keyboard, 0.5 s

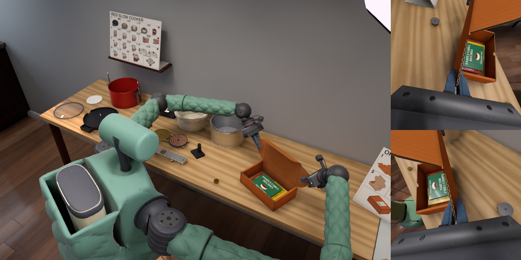R 485 1134 1062, -37 72 59, 84 -1 54, 6. L 318 1135 1304, 43 72 -55, -80 2 -60, 5. Base. Camera 1289, -1 62 79, 100 2 0

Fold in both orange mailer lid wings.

R> a21 f1 s6 i4 e31 j1 z2 L> a13 s16 k2 q31 l3 z3
